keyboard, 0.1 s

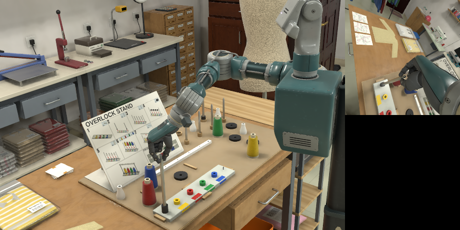R -78 698 1228, 0 100 0, -100 0 -5, 0, tips 6 39 123, 18 54 124, 7 45 69, -10 41 62, -22 40 56. Base. Camera 941, -2 40 92, 100 6 0

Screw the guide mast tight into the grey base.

> thumb 0 -9 2 index -2 8 2
